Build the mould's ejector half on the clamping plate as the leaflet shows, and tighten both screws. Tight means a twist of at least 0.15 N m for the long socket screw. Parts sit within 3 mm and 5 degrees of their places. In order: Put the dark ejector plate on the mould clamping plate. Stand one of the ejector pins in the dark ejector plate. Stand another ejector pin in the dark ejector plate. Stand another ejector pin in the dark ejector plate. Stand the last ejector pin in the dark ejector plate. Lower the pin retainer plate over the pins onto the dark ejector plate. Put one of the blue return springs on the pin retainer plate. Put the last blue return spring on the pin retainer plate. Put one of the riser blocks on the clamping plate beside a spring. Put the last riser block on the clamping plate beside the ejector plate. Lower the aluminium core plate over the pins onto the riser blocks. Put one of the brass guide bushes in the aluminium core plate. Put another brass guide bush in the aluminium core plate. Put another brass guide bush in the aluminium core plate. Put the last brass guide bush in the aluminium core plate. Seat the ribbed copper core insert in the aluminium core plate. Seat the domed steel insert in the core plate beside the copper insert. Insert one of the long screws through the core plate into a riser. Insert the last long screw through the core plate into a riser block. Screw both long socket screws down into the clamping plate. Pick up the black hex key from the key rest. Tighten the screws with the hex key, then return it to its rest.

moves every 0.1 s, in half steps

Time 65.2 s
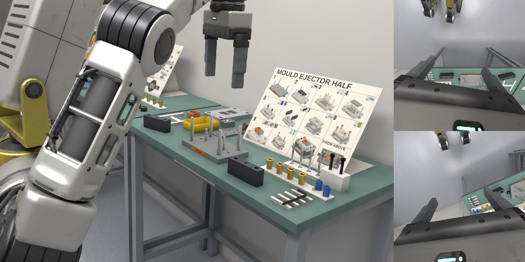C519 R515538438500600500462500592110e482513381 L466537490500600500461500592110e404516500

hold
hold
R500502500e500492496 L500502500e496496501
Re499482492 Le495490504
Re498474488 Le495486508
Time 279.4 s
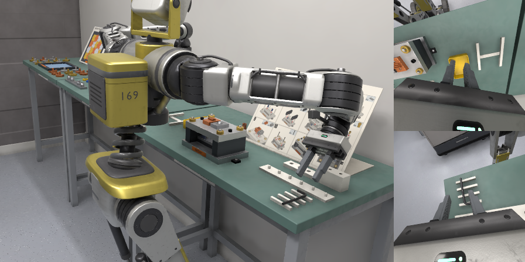C519 R576604480447570451442512580042e575543446 L488582614500600500483500599021e419537634

R524424523500500500506e503452520
R519446516e502468518
R512468508e500476511 L500498500
R503486503e500488506
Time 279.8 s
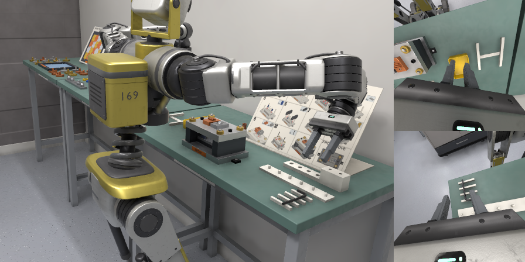C519 R580594483447570451442512580048e575535449 L488582614500600500483500599021e419537634

hold
R500500500
hold
hold
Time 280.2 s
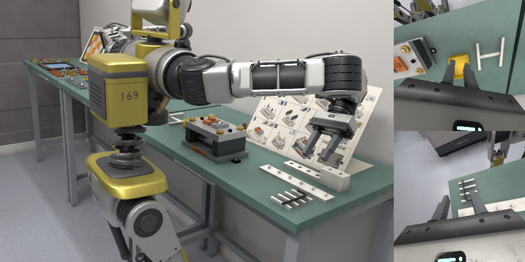C519 R580594483447569451442512580048e575534450 L488582614500600500483500599021e419537634

hold
hold
hold
hold
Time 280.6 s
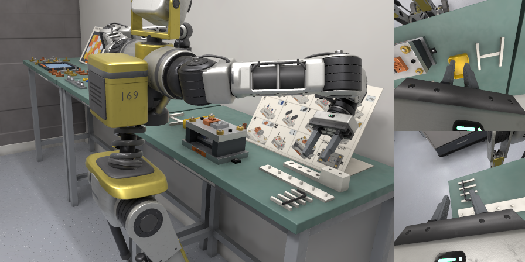C519 R580594483447569451442512580048e575535450 L488582614500600500483500599021e419537634

done
